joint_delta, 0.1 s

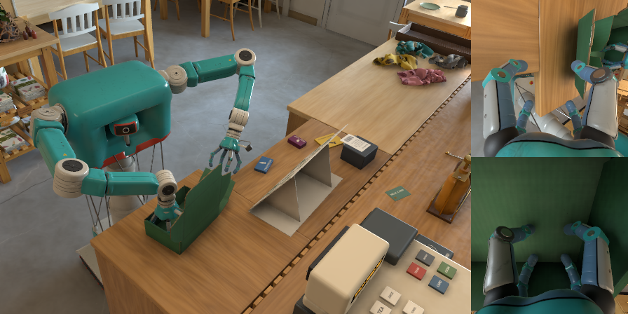R joints 90 34 -89 87 -87 73 11, 481 -86 814, 0 0 -100, -51 -86 0, 61, tips 0 -37 123, 37 0 122, 0 37 122, -37 0 122. L joints 64 90 -79 128 -80 29 9, 398 250 860, 27 -59 -76, 76 -36 55, 88, tips 0 51 123, 51 0 123, 0 -50 123, -51 0 123. Torso joints 373. Base. Camera 1348 -644 1973, -55 55 -63, 68 73 5

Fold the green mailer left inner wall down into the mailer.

R493497495495496495497501t500500500i500500501m500500500r500500501 L502499500499501504501501t500500500i499500500m500500500r500500500 B500500500
